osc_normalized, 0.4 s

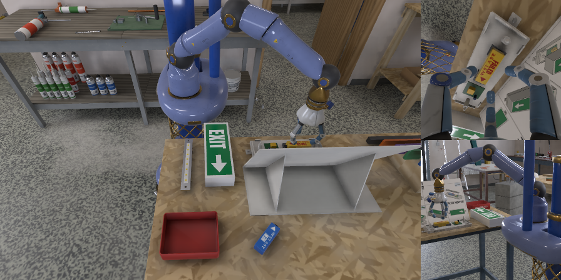R 420 436 83, -1 0 -100, 100 -5 -1, 58, tips 0 -37 147, 32 19 146, -32 18 146. Base. Camera 1011 53 691, -70 5 -71, 7 100 -1

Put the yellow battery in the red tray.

[0.005, -0.003, -0.102, 0.000, 0.000, 0.000, 0.18, 0.000, 0.000, 0.000, 0.000, 0.000, 0.000, 0.000, 0.000, 0.000, 0.000, 0.000, 0.000]
